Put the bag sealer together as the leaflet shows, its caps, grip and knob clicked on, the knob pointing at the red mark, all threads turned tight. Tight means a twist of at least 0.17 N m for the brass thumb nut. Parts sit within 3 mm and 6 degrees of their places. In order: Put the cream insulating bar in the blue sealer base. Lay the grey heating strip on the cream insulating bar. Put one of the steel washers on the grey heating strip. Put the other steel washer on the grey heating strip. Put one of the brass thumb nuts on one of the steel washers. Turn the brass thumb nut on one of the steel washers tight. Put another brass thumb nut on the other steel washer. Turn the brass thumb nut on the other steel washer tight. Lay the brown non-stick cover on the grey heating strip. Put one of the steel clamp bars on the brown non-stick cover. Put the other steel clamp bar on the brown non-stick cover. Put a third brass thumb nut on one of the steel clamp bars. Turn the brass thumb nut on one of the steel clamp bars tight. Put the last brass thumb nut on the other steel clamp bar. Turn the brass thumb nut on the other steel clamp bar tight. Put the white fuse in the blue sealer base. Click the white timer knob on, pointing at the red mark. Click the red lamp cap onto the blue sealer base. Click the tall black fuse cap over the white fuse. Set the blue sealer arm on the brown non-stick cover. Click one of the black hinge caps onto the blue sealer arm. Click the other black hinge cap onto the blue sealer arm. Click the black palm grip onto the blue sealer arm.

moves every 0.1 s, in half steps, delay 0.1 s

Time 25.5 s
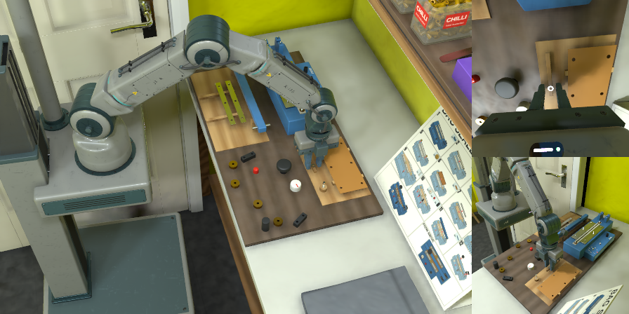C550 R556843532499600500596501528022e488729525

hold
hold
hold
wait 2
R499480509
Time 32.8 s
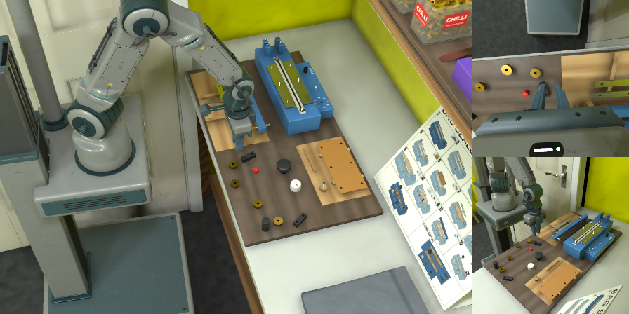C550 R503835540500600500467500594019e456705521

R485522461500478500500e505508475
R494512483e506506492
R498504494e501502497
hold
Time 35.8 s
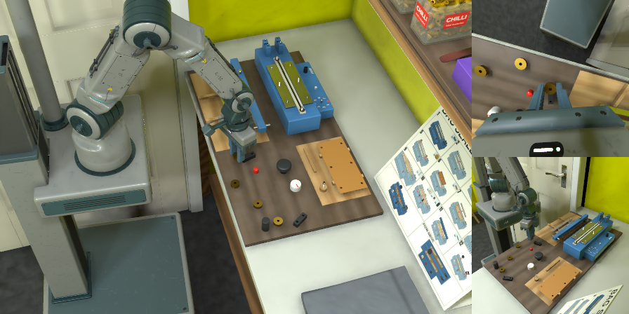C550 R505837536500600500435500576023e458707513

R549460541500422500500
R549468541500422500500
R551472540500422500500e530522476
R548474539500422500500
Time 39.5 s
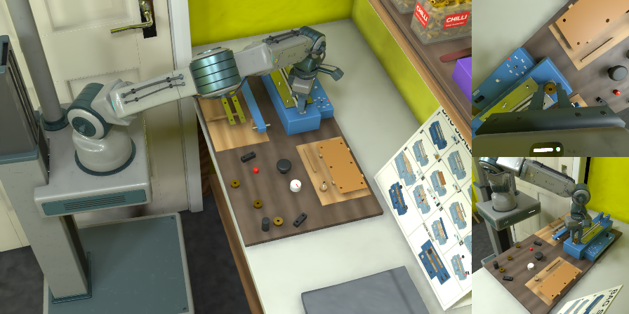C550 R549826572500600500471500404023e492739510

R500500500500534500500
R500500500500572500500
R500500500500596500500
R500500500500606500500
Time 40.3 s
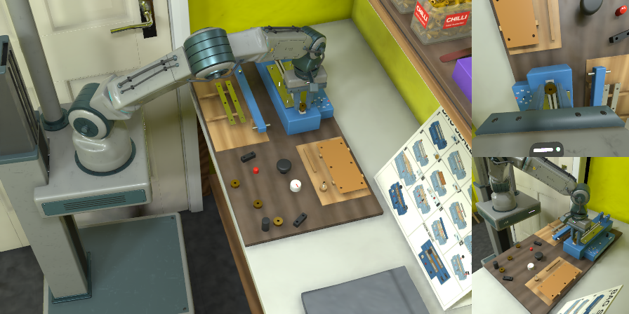C550 R549826572499600500401499486023e489732518

R500500500500614500500
R500500500500614500500
R500500500498616501500
R498500501500616500500
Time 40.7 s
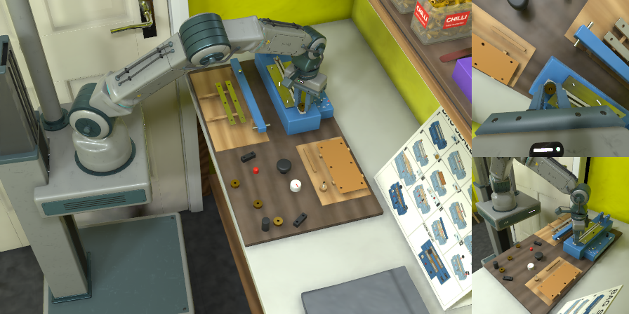C550 R549826573499600500423499563022e486728525

R498500501500614500500e488486529
R498500501500614500500
R498500501500614500500
R498500501500614500500
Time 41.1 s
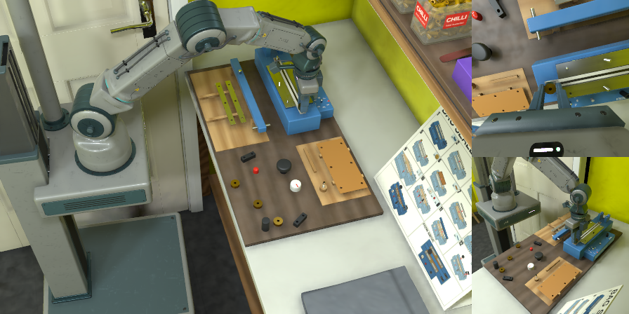C550 R549826572499600500495500600022e484724532

R498500501500614500500
R498500501500614500500
R498500501500614500500e490494527
R498500501500614500500
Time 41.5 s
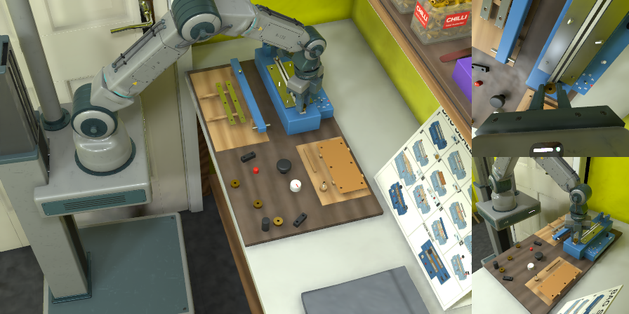C550 R549827572499600500570500572022e481722539

R498500501500614500500
R498500501500614500500
R498500501500614500500
R499500503500614500500
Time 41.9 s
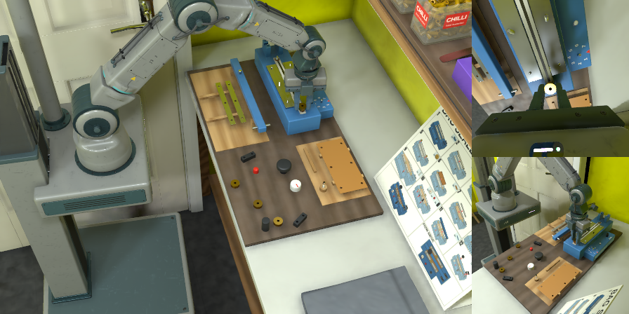C550 R549827572499600500600501497022e479722546

R499500503500612500500
R499498503500610500500e492500526
R499498503500594500500
R499498503500570500500
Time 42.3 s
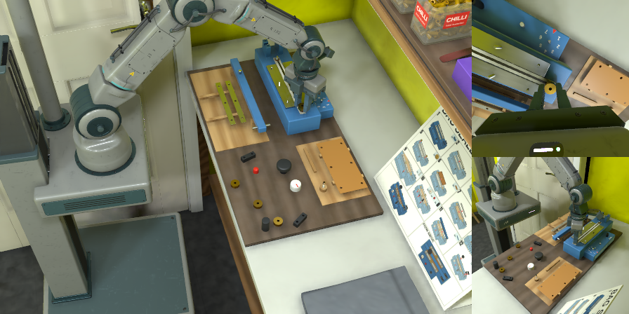C550 R549827572499600500568501426022e477721552

R500498500500538500500
R500498500500514500500
hold
hold
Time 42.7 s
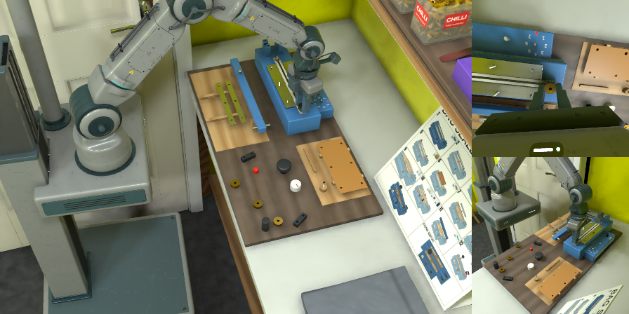C550 R549827572499600500548500412022e476722555

R501498502500500500510
R501498502500500500506
R498500501
hold
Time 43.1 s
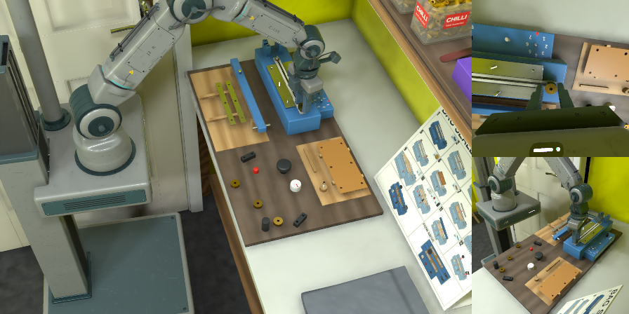C550 R549826573499600500548500412028e476722555

R499500498500494500500
R502500499500466500500
R502500499500432500500
R502500499500406500500
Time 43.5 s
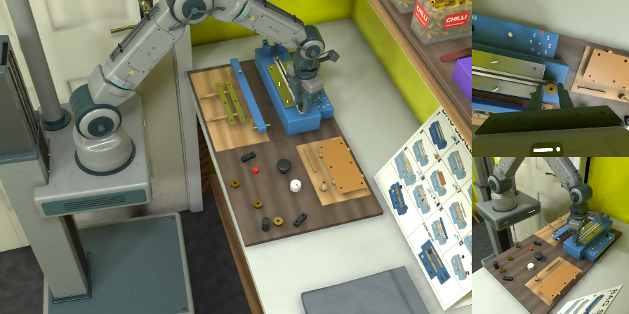C550 R549827573499600500561501421028e476722554

R500500500500392500500
R500500500500388500500
R500500500500386500500e510502461
R500500500500386500500
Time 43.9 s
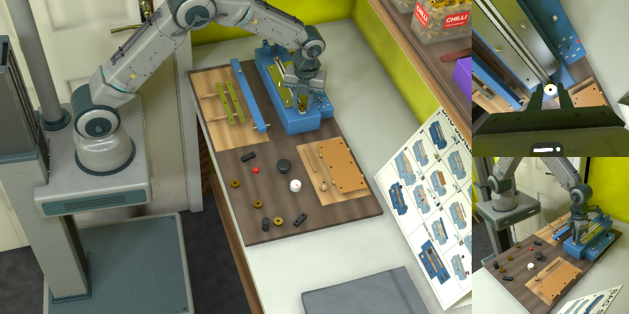C550 R549827573499600500599501486028e478721549

R499500498501386502500
R498500501501386502500
R500500500500386500500
R499500498500386500500
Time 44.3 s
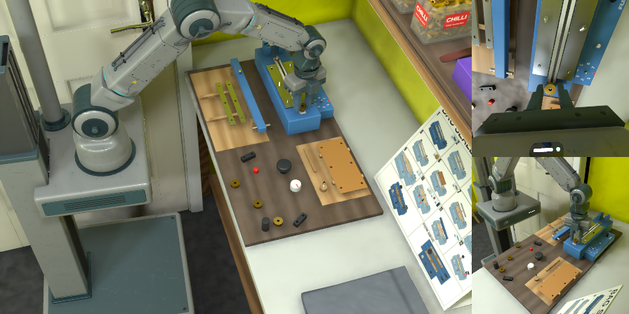C550 R549827573499600500577501563028e480722541

R500500500500386500500
R500500500500386500500e515510462
R500500500500386500500
R499500498501386502500
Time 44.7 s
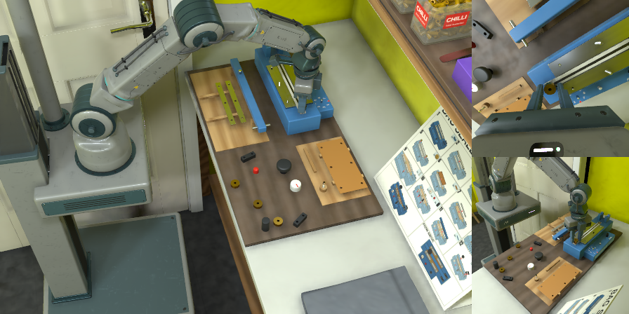C550 R549826573500600500506500600028e482724535

R500500500501386502500
R500500500500386500500
R500500500500386500500
R500500500500386500500e513520464
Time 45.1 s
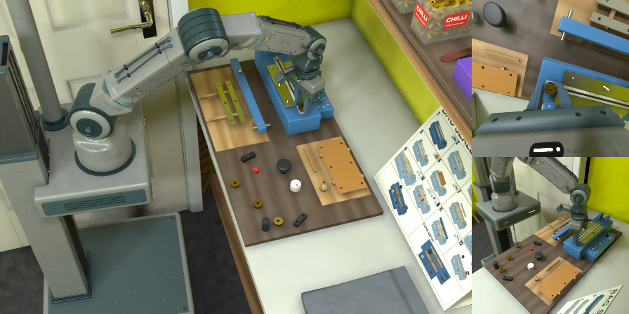C550 R549826572499600500431499572028e485726528

R500500500500386500500
R501500497500386500500
R500500500500386500500
R500500500500386500500e516524465
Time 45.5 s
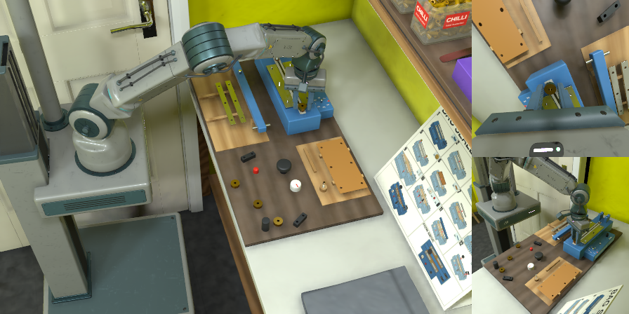C550 R549826572499600500400499498028e488730521

R500500500500386500500
R500500500500386500500
R500500500500388500500
R500500500500406500500
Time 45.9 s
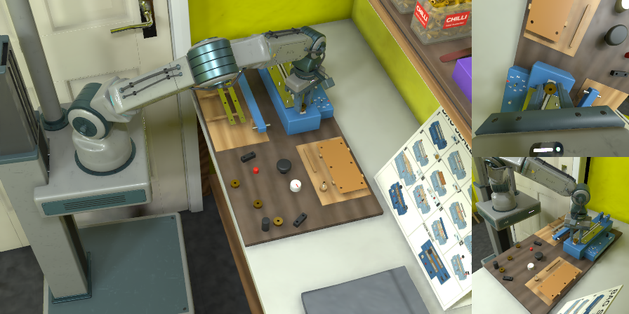C550 R549826572500600500434500425028e491735514

R502500499500430500500
R500500500500460500500e506516487
R500500500
hold
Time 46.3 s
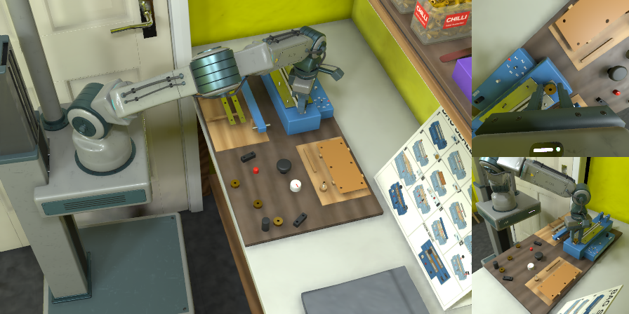C550 R549826572500600500471500404028e492739511

hold
R500500500500500500472
hold
hold
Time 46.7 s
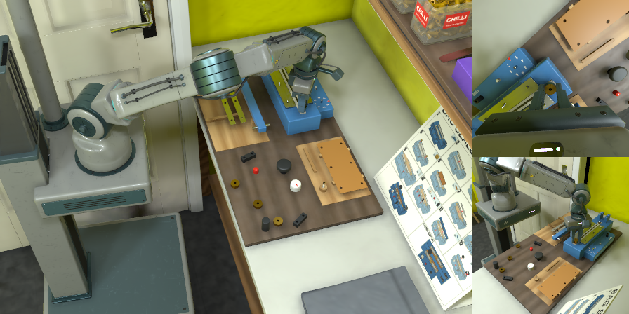C550 R549826572500600500471500404022e492739510

hold
R500500500500506500500
R500500500500534500500
R500500500500568500500
R500500500500594500500
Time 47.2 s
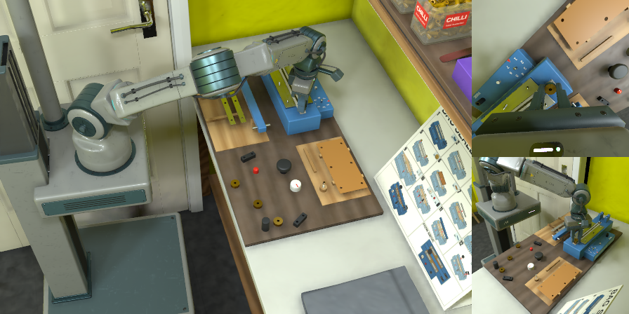C550 R549826572500600500463500407022e492739511

R500500500500608500500
R500500500500614500500e488476527
R500500500500614500500
R501500502500614500500
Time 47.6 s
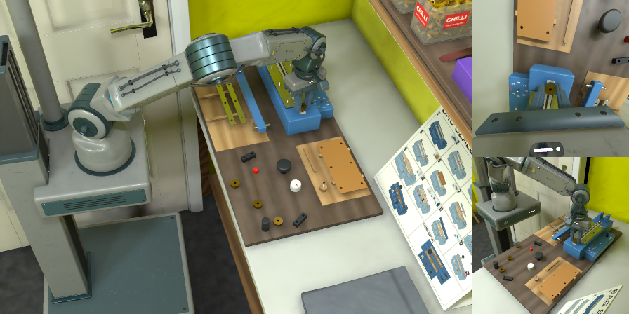C550 R549826572499600500410499457022e490733517

R501500502500614500500
R501500502500614500500e488480529
R501500502500614500500
R501500502500614500500
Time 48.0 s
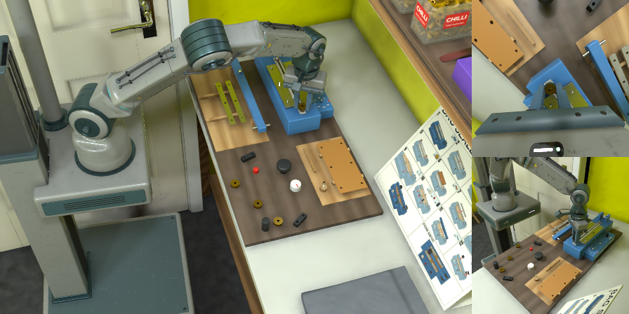C550 R549826572499600500407499537022e487729523

R501500502500614500500
R501500502500614500500
R501500502500614500500e489490531
R501500502500616500500
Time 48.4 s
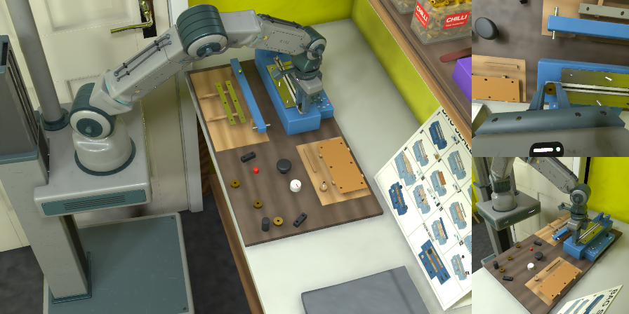C550 R549826572499600500464499593022e484725530

R500500500500616500500
R500500500500614500500
R500500500500614500500
R500500500500614500500e491494530
